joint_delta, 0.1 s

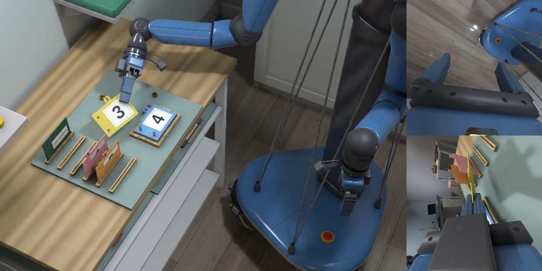R joints 42 9 84 64 -83 -22, 542 -364 102, 70 56 -44, -1 -61 -79, 6. L joints 21 -23 138 1 -114 116, 267 282 106, 3 -1 -100, -69 -72 -1, 94. Torso joints 673. Base. Camera 1164 850 1607, -38 -50 -78, -80 61 0

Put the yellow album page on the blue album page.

R526497469548435519494 B500500500
